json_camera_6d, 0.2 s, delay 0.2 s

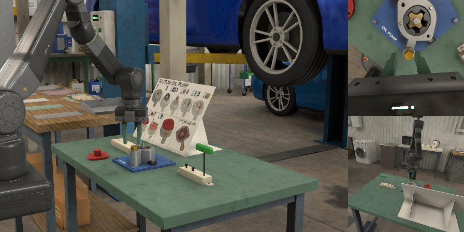R -149 87 1671, 0 98 21, 99 3 -12, 38. Base. Camera 1298, -1 -98 -19
{"arm": {"position": [-0.149, 0.087, 1.671], "rotation": [0.120, -0.204, 0.972, 0.993, 0.026, -0.117], "gripper": 0.038}, "base": [0.000, 0.000, 0.000]}

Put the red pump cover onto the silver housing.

{"arm": {"position": [-0.201, 0.070, 1.718], "rotation": [-0.077, -0.338, 0.938, 0.994, 0.044, 0.098], "gripper": 0.057}, "base": [0.000, 0.000, 0.000]}
